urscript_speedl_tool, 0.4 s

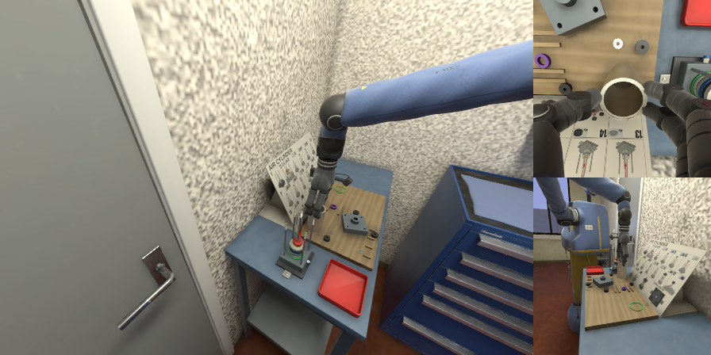R 192 488 533, 1 100 1, -57 1 -82, 50, tips 0 -37 176, 15 35 178, -15 37 178. Base. Camera 618, 0 56 83, 100 0 0

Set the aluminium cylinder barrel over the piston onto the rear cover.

speedl(in_tool([0.002, 0.013, -0.177, 0.00, 0.00, -0.02]), a=5)
rq_move(196)
set_thumb([0.000, 0.000, 0.000])
set_index([0.000, 0.000, 0.000])
set_middle([0.000, 0.000, 0.000])
set_base([0.000, 0.000, 0.000])
